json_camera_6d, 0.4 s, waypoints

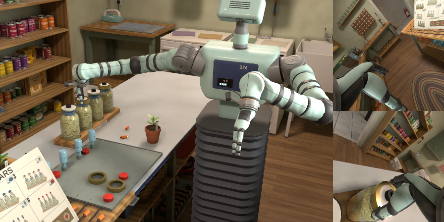R -429 -56 1980, 3 92 40, -27 -38 89, 69, tips 15 -1 105, 18 80 106, 3 81 106. L 229 109 1248, -2 92 39, 34 -36 87, 81, tips 13 10 103, 18 -89 104, 3 -90 105. Base. Camera 901, 2 -92 -39
{"right": {"position": [-0.429, -0.056, 1.980], "rotation": [-0.963, 0.132, -0.236, -0.269, -0.378, 0.886], "gripper": 0.069, "thumb": [0.015, -0.001, 0.105], "index": [0.018, 0.080, 0.106], "middle": [0.003, 0.081, 0.106]}, "left": {"position": [0.229, 0.109, 1.248], "rotation": [-0.939, -0.147, 0.310, 0.343, -0.358, 0.869], "gripper": 0.081, "thumb": [0.013, 0.010, 0.103], "index": [0.018, -0.089, 0.104], "middle": [0.003, -0.090, 0.105]}, "base": [0.000, 0.000, 0.000]}

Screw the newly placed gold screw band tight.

{"right": {"position": [-0.427, -0.094, 1.964], "rotation": [-0.964, 0.129, -0.232, -0.264, -0.380, 0.887], "gripper": 0.079, "thumb": [0.015, -0.007, 0.104], "index": [0.018, 0.087, 0.105], "middle": [0.003, 0.089, 0.106]}, "left": {"position": [0.231, 0.110, 1.247], "rotation": [-0.939, -0.149, 0.309, 0.343, -0.358, 0.868], "gripper": 0.081, "thumb": [0.013, 0.010, 0.103], "index": [0.018, -0.089, 0.104], "middle": [0.003, -0.090, 0.105]}, "base": [0.000, 0.000, 0.000]}
